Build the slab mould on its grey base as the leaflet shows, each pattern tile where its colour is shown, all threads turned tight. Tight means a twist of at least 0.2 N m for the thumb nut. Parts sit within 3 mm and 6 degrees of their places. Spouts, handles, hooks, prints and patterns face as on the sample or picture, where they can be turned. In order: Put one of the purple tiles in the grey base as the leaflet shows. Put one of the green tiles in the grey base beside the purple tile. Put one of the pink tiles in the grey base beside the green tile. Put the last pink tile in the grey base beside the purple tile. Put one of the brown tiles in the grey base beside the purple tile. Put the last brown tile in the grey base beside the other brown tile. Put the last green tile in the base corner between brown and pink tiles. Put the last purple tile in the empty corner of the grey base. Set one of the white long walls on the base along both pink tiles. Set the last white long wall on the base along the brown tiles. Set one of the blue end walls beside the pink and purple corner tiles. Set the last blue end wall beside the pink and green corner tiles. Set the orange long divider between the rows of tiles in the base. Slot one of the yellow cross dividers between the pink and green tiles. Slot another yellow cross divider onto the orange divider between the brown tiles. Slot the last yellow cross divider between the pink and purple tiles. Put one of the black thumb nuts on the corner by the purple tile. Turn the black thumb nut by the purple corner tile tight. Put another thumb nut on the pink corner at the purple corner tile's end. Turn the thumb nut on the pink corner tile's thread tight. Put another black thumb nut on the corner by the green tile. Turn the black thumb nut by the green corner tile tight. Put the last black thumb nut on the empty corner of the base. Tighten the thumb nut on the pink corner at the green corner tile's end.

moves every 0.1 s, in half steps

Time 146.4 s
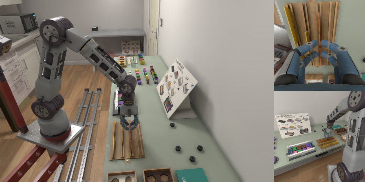C529 R490653427500600500600500508007t519488647i518511647m482511646r482488646e416531439

R501512498498498499500
hold
hold
hold
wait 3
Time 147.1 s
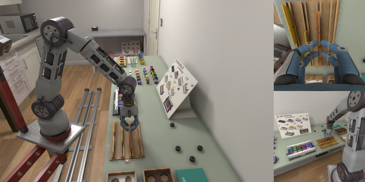C529 R489654427501600500600499508007t519488647i518511647m482511646r482488646e417531439

R502508492
R504518484
R504528484
R502530488
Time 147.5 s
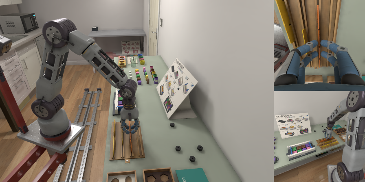C529 R490658425501600500600500508007t519488647i518511647m482511646r482488646e420532438

R499530493
R499526497
R499516502
hold
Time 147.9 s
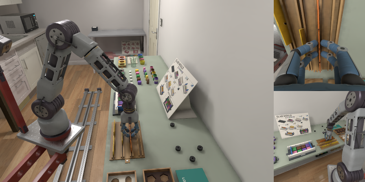C529 R490662424501600500600500508007t519488647i518511647m482511646r482488646e423534437

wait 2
R500502500t500504500i500496500m500497500r500503500
Rt500505500i500495500m500495500r500505500
Rt500506500i500495500
Rt500501500i500499500m500495500r500505500
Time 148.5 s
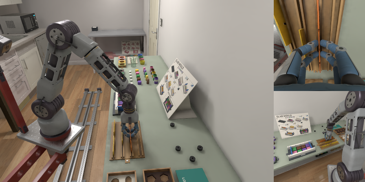C529 R490662424501600500600499508001t519492647i518509647m482509647r482491647e423534437

Rt500504498i500494497m500495498r500505498
Rt500511494i500484492m500486492r500514493
Rt500517491i500476487m500478487r500522487
R500496500t500517491i500475486m500476487r500523487
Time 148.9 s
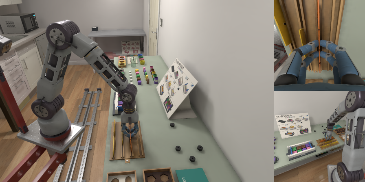C529 R490662424501600500600499508000t519493646i518508646m482507646r482493646e423534437

R499478502
R501454507
R497426526
R495412547
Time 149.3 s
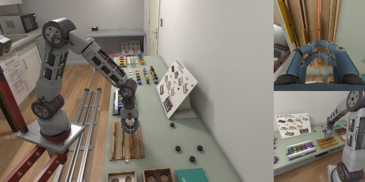C529 R490654427501600500600499508000t519493646i518507646m482507646r482493646e418531438

R489416574
R486432593
R484452605
R482466611
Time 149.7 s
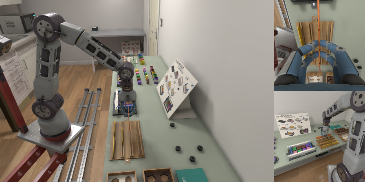C529 R487640444501600499600499508000t519493646i518507646m482507646r482493646e407527445

R482480616
R481488617
R483496618
R481498617
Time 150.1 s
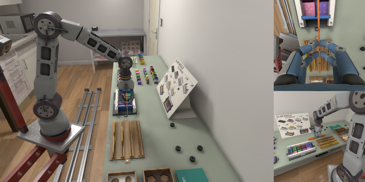C529 R484637468501600499600499508000t519493646i518507646m482507646r482493646e404526451

R481504617
R481508617
R484514617
R483518614
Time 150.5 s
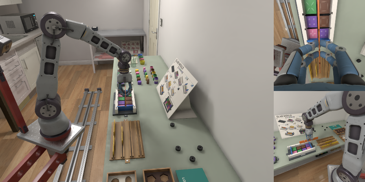C529 R480638492501600499600499508000t519493646i518507646m482507646r482493646e406528458

R485532610
R485544601
R490552572
R493548537
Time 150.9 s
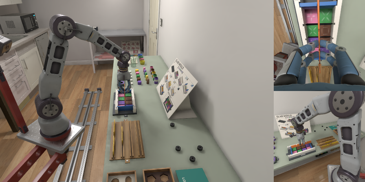C529 R477646512500600499600500508000t519493646i518507646m482507646r482493646e411531468

R498532512500500500500
hold
hold
hold
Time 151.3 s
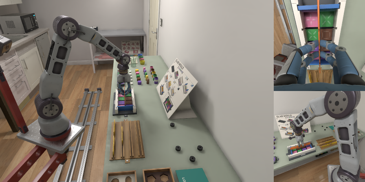C529 R477650513500600499600500508000t519493646i518507646m482507646r482493646e413533470

hold
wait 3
R501504498497498501500
R503508495494498499500
R505512496
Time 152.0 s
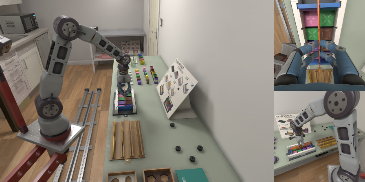C529 R477651513500600497600500509000t519493646i518507646m482507646r482493646e414533471

R501512498
R501510503
R499506506
R500506504502498501500
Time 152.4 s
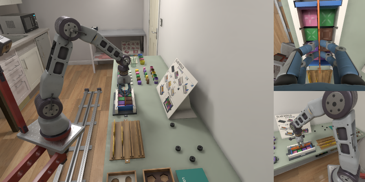C529 R477653513501600497600499509000t519493646i518507646m482507646r482493646e415534472

R500508500504498500500
R500512496504500500500
R500516496
R499524497502500501500
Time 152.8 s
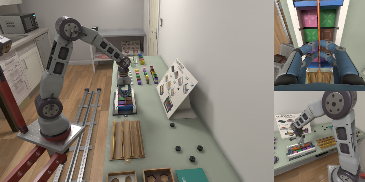C529 R477655513501600499600499509000t519493646i518507646m482507646r482493646e416534472

R500528500
R500530500
R500526500
R500518500
